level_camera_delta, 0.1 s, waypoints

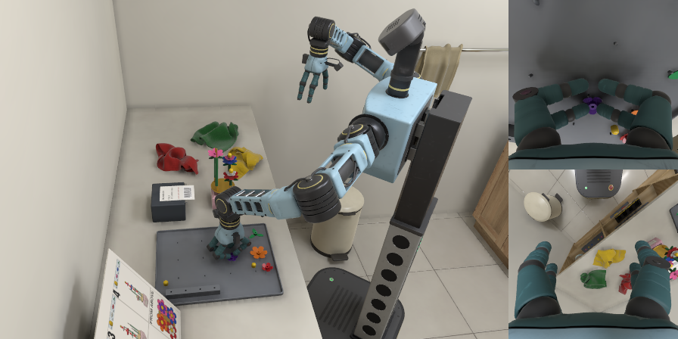R 244 666 1387, 0 100 0, -53 0 -85, 112, tips 19 -66 131, 19 66 131, -19 66 131, -19 -66 131. L -22 1014 925, 0 100 0, 84 0 54, 10, tips 19 13 109, 19 -13 109, -19 -13 108, -19 12 107. Base. Camera 1855, 3 59 81, 100 -6 0

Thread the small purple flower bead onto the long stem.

R499500500 L500502500500501500499t500499500i500501500m500498502r500501502 B500500500
